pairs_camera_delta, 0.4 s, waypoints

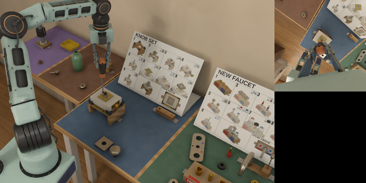R -157 -129 1446, -4 75 66, 97 -11 19, 31. Base. Camera 1963, 1 -75 -66

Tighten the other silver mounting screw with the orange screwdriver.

position x=+1 y=+2 z=+1 rotation rx=-1.0 ry=+12.8 rz=+11.1 grip=-31
